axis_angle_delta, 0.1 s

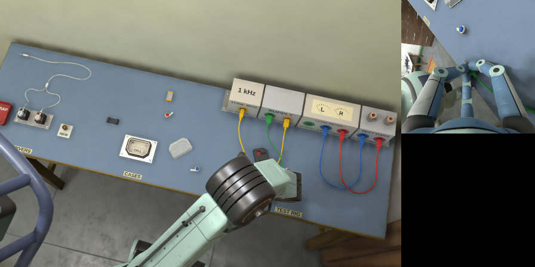R 322 -94 19, -10 69 -71, 11 -71 -70, 3, tips 0 -6 144, 11 3 145, -11 2 145. Base. Camera 35 -135 1323, 31 11 -94, 34 -94 1

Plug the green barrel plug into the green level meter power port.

position: 0.6 0.2 2.2; rotation: -0.31 -0.41 -0.86 3.5; gripper: 2.2; thumb: 0.0 1.9 -1.3; index: -2.9 -1.4 -2.2; middle: 3.1 -1.3 -2.4
base: 0.0 0.0 0.0
